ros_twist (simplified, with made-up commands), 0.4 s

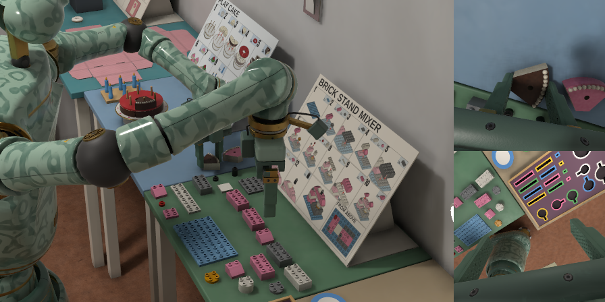R 604 -356 339, 0 0 -100, 0 -100 0, 110. L 530 267 21, 0 1 -100, 88 47 0, 45. Base. Camera 461 -1454 1081, 6 86 -51, 100 -6 1

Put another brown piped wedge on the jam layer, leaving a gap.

right_twist: {linear: {x: 0.000, y: 0.000, z: 0.000}, angular: {x: 0.00, y: 0.00, z: 0.00}}
right_gripper: {position: 0.110}
left_twist: {linear: {x: -0.009, y: 0.017, z: 0.144}, angular: {x: -0.01, y: 0.00, z: 0.02}}
left_gripper: {position: 0.040}
cmd_vel: {linear: {x: 0.000, y: 0.000}, angular: {z: 0.000}}
